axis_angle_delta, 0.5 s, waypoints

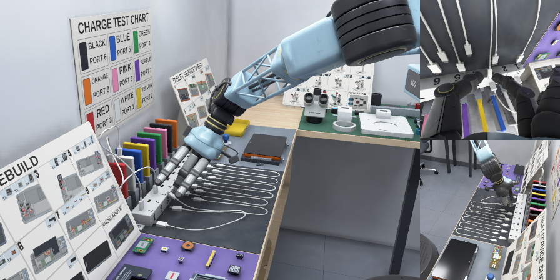R 793 71 61, 48 23 -85, 13 94 33, 18, tips 0 -26 175, 30 124 157, 0 15 177, -30 123 159. Base. Camera 640 1054 574, 7 -93 -36, -100 -8 1

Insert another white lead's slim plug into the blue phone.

position: 0.0 -0.3 -0.3; rotation: 0.91 -0.28 0.31 6.0; gripper: 1.7; thumb: 0.0 0.5 0.0; index: 0.0 0.1 0.0; middle: 0.0 0.4 0.2; ring: 0.0 0.3 -0.3
base: 0.0 0.0 0.0
